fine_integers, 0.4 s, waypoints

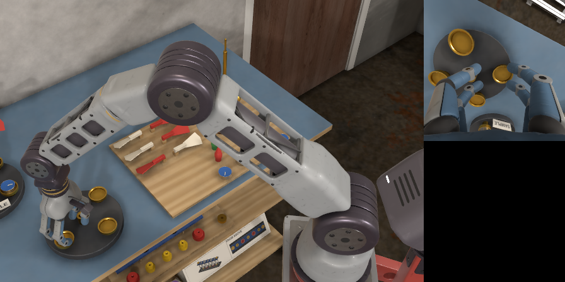R 895 -27 876, -1 1 -100, 35 94 1, 45, tips 18 -30 147, 18 31 147, -18 30 146, -18 -30 147. Camera 484 620 1906, 8 -68 -73, -99 -12 0
89473,-2653,87609,-5531,-30813,-126,4502,1838,-3046,14669,1842,3056,14659,-1842,3027,14614,-1842,-3029,14654

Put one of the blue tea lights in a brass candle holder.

81877,-8108,90354,-11328,-29149,-128,4542,1839,-3063,14669,1842,2991,14651,-1842,3054,14614,-1842,-3098,14654
